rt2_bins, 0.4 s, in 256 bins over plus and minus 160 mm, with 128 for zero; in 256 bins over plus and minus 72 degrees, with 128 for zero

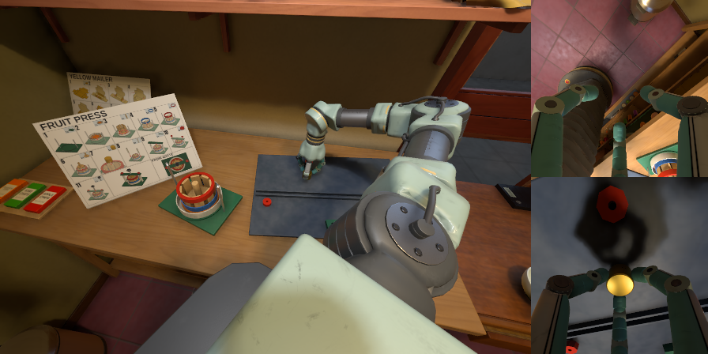R 314 -591 38, 1 0 -100, -99 15 -1, 34, tips 0 -24 147, 22 13 147, -22 13 147. L 472 294 219, 0 0 -100, 98 18 0, 60, tips 0 38 147, 33 -19 147, -33 -19 146. Base. Head -49 46. Camera 77 -62 586, 45 -52 -72, -76 -65 0

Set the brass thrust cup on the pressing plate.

0 128 128 128 128 128 128 230 128 145 120 108 117 116 147 116 116 128 128 128 128 128 128 147 128 128 128 128 128 128 128 128 128 128 128 128 128 128
